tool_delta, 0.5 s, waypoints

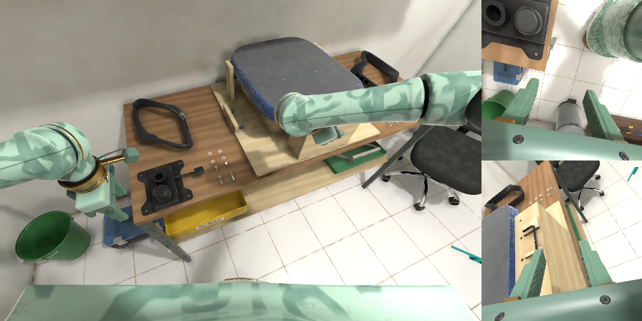R 263 392 400, 72 55 41, 26 33 -91, 43. L -287 450 193, 1 100 1, 37 0 -93, 57. Base. Head 0 54. Camera 1447, 0 81 58, 100 0 0

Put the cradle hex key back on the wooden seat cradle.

R517569473485458474504 L500500500 B500500500
